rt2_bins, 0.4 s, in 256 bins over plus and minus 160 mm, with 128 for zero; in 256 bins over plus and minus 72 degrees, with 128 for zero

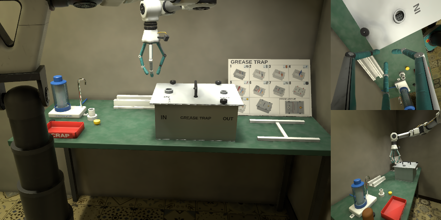R 459 -463 247, 0 0 -100, -28 96 0, 43, tips 0 -28 199, 24 14 199, -24 14 199. Base. Camera -843 -244 610, 90 -19 -39, -22 -98 -1

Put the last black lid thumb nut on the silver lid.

0 139 188 121 128 128 184 193 128 128 128 128 128 128 128 128 128 128 128 128
